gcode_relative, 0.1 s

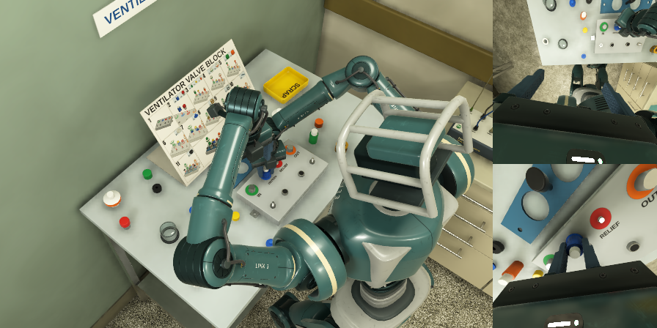R 437 23 57, 0 0 -100, -29 -96 0, 27. L 278 216 432, 0 0 -100, 0 -100 0, 110. Base. Camera -213 564 1299, 47 -33 -82, -59 -81 -1

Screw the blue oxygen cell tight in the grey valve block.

T1 G91 G1 X-0.4 Y0.2 Z0.0 A0.2 B0.2 C-11.9 S21.7
